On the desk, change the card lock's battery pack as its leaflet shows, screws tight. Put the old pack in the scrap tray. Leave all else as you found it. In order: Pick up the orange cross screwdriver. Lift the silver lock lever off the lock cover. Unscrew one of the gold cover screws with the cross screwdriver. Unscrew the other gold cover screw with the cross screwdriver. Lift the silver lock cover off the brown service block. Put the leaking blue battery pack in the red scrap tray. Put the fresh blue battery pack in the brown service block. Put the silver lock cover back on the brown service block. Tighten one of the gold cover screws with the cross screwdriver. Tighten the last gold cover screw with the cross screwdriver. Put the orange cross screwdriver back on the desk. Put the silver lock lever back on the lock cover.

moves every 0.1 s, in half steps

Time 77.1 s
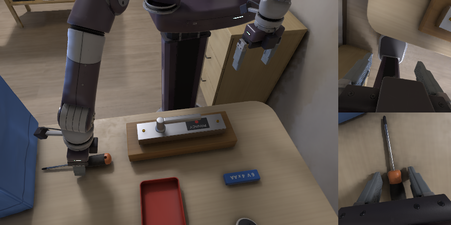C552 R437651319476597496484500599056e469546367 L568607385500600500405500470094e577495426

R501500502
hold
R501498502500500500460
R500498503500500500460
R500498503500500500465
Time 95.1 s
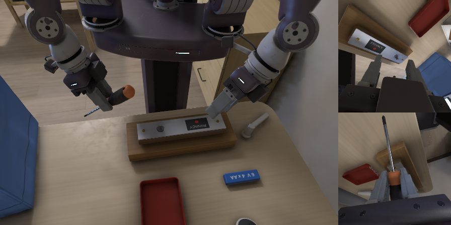C552 R466609341539592491512505599026e447496380 L530600331453588492430457443054e550495378

R595484436493496478500 L430442471467566513500
R592486439491494479500 L431442470466564511500
R586486444491494479500 L436446473467558510500
R574486452494496482500 L443454479470550510500
R554488466495498486500 L459466486479536509500
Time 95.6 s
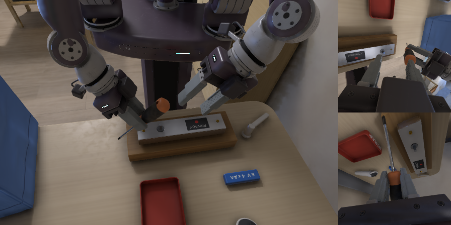C552 R490606325554583488508509599026e454502371 L513586324443582496418443501054e545493378

R532492480495500491500 L475478491488522507500
R514496492 L489488499
L494496502498504501500
hold
hold
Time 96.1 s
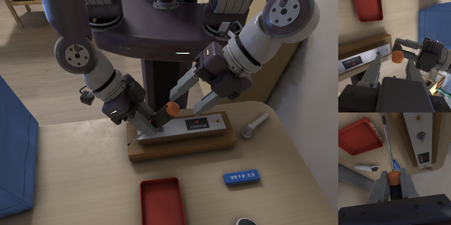C552 R494606322558581487509510599026e456503370 L510583323440580497420441513054e545493377

R500498503 L501498502
hold
hold
R497498502
hold
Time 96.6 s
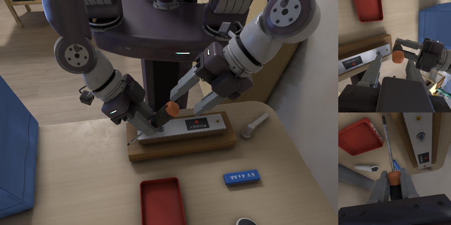C552 R494606322558581487509510599026e456503370 L510583323440580497420441513054e545493377

hold
R500498503
hold
L495502504
L488508504
L478518504
L470528503
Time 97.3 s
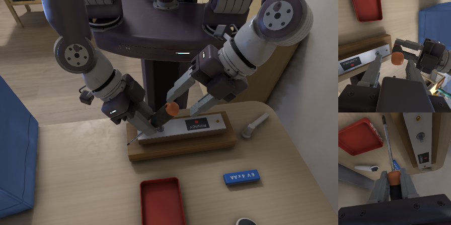C552 R494606322558581487509510599026e456503370 L508585323440580498420441513054e544494376

L465536504
L464538503
L468538502
L471534502
L477528503
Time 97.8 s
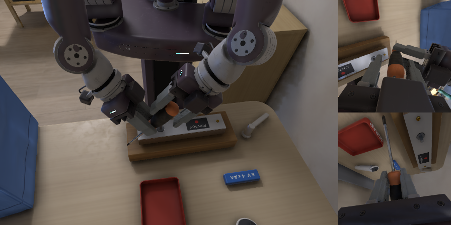C552 R494606322558581487509510599026e456503370 L499596323440580498420441512054e540498370

L486518501
L492508503
hold
hold
L501500502498500501460
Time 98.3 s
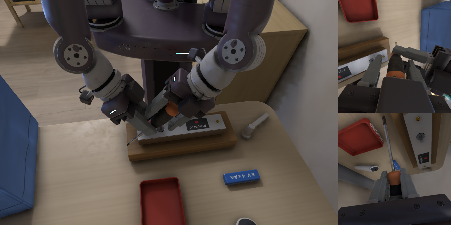C552 R494606322558581487509510599026e456503370 L497598323440580497421441513054e539500369

L501500502498500501460
L500498503500500500460
L501500502500500500490
L500500503500500500490
L501498502500500500490
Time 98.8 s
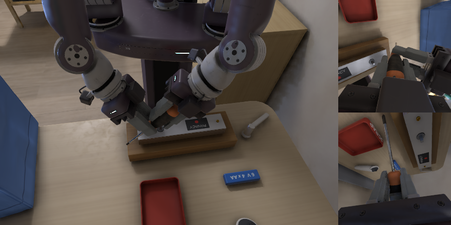C552 R494606322558581487509510599026e456503370 L497598323439579497421440513031e539500369

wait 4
R500498503500500500526
hold
hold
hold
R498496504
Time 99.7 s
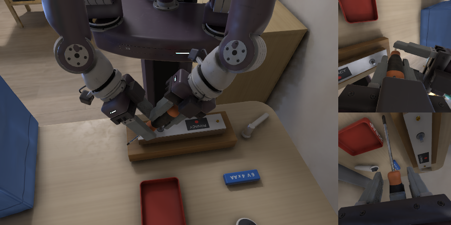C552 R494606322558581487509510599052e456503370 L497598323439579497421440513031e539500369

R494490505 L500498503
R486480505
R478464507
R466454511
R453454521501500504500
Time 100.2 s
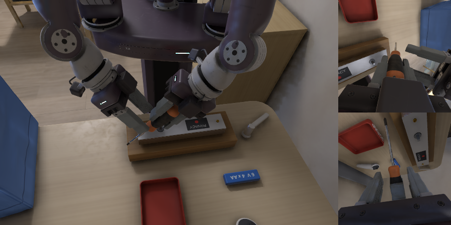C552 R489599323558581486509510599052e453499375 L497598323439579497421440513031e539500369

R443460531503500510500 L500498503499502498500
R431474541505500519500 L498496504492510496500
R421488551507498525500 L498492507482524493500
R414498559508498529500 L496486511471544489500
R411502564507500532500 L495480514463560485500
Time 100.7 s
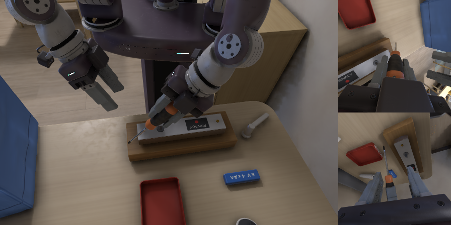C552 R469593335543590490507508599052e448491388 L496597324443582498422447535031e538499371

R409502565509500534500 L494478515458574482500
R409504565510498535500 L494476515456582479500
R408504564510498535500e497480532 L494476515457584480500
R409502563509500534500e498480530 L494476515460584481500
R419502558509500531500 L495476516462588481500e492490526
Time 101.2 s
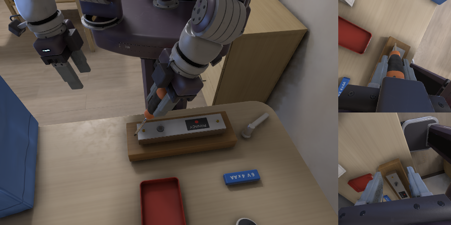C552 R445594352515599496506503600052e447486399 L494591328459591500467485593030e535494378

R430502550506500528500e502496526 L495478516467588480500e492494522
R450498536506500521500e501494517 L495478516470590480500
R470498523504500512500 L492482516474590480500
R487500510502500506500 L491490517477590480500
R497500502501498504500 L489498519480592480500
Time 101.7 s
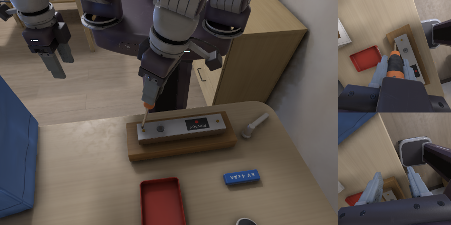C552 R433594360501600500506500600052e447485404 L493587332478597501549511587030e532492382

L488504520484594482500
L487506523489594483500
L487508523492590483500
L488512520493582485500
L489514516496568488500
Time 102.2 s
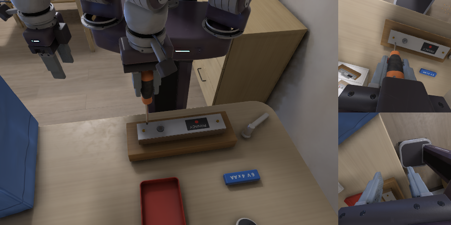C552 R433594360500600500505500600052e447485403 L489589338495600501598504519030e527494382

L493514511498548491500
R501498502 L498512507499526496500
L501510504
L502504503500502500500
L501500502
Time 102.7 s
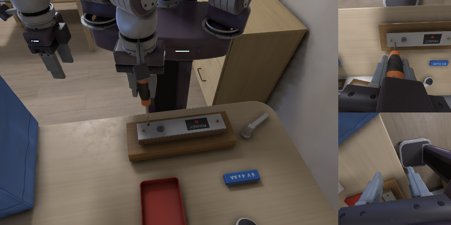C552 R433594360500600500505500600052e447485404 L488593339500600501600500495030e524495381

hold
hold
L494506502
L488514501498500501500
L486516501
L487514503
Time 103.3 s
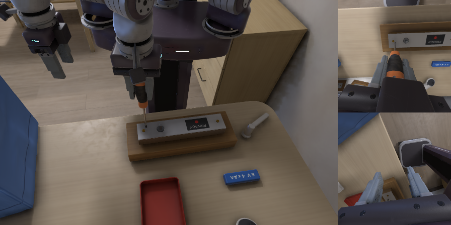C552 R433594360500600500505500600052e447485404 L486595339500600500600500495030e522496380

L493514501
L498512501
L502510503
L504508505
hold
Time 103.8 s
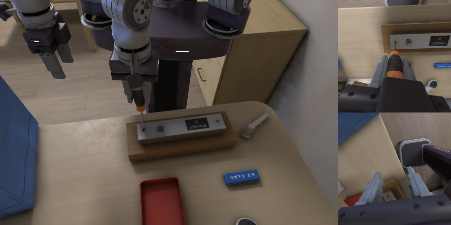C552 R433594360500600500505500600052e447485404 L484598339499600499600501495030e521498379

hold
L504502502502450499500
L503502500502400499500
L503502500500382500500
L504502502500382500500
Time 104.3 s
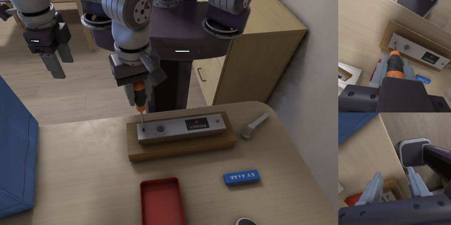C552 R433594360500600500505500600052e447485404 L484598339499600499586501550030e521498379

L504502502500380500500
L503502500500380500500
L501502502502380499500
L501502502500380500500
L503502500500380500500
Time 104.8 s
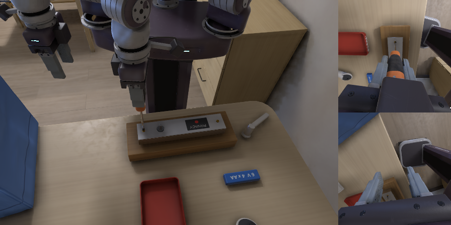C552 R433594360500600500505500600052e447485404 L485598339500600499493501600030e520497379

L503502500500380500500
L503502500500380500500
L503502500500378500500
L503502500500380500500
L503502500500380500500
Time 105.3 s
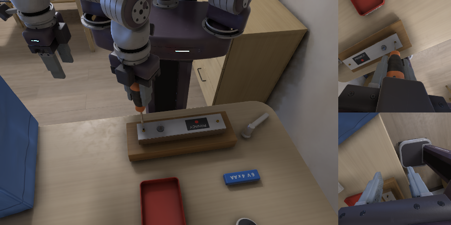C552 R433594360500600500505500600052e447485404 L485598339500600500407500537030e520498379

L504502502500380500500
L504502502499380498500
L504502502499380498500
L503502500499380498500
L503502500500378500500
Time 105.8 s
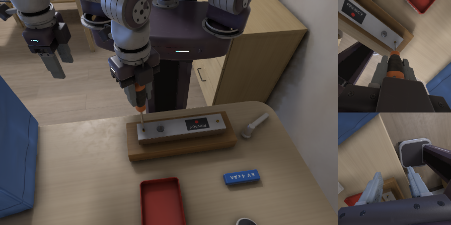C552 R433594360500600500505500600052e447485404 L484598339500600500426500433030e520497378

L504502502500380500500
L504502502500380500500
L503500500499388498500
L503494500500434497500
L503488500500492497500
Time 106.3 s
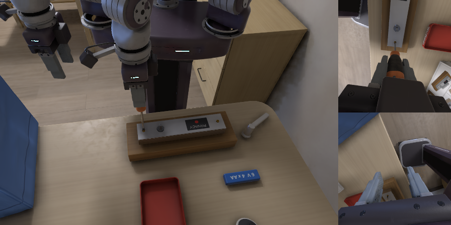C552 R433594360500600500505500600052e447485404 L484598339499600501512501401030e521497378

L503488500500552500500
L501492502500596500500
L501496502500614500500
L501498502500618500500
L501500502503618500500
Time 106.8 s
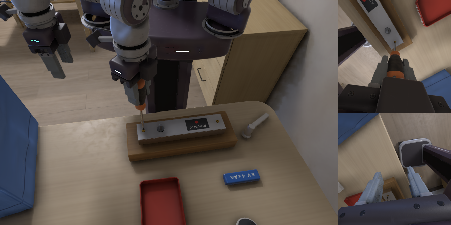C552 R433594360500600500505500600052e447485404 L485597339500600500437500423030e521497379

L501500502502618499500
L503500500500618500500
L501498502500618500500
L501498502500618500500
L501498502502618499500
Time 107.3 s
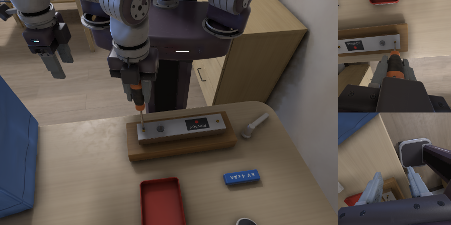C552 R433594360500600500505500600052e447485404 L485597339501600500402501522030e520497379

L503498500502618499500
L501498502500618500500
L501498502500618500500
L501498502500618500500
L501498502500618500500
